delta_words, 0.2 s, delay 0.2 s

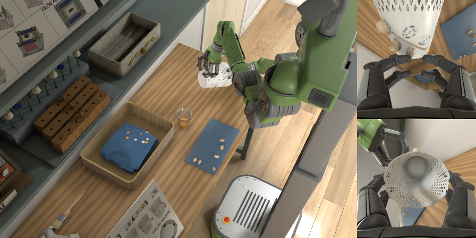R 273 1446 1433, -89 -13 -43, -39 71 59, 112, tips 18 -64 147, 18 64 147, -18 64 147, -18 -62 147. L 170 1375 1371, -30 94 -13, 40 0 -91, 19, tips 19 18 131, 18 -17 130, -18 -18 131, -18 18 131. Base. Camera 1606, 2 78 62, 100 -3 0

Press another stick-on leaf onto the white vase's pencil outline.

R up 1 tipaway 0 close 15t499527503i501459501m501457501r501537501 L left 2 away 11 tipaway 0 open 1i500499502m500500500r500500500 B500500500
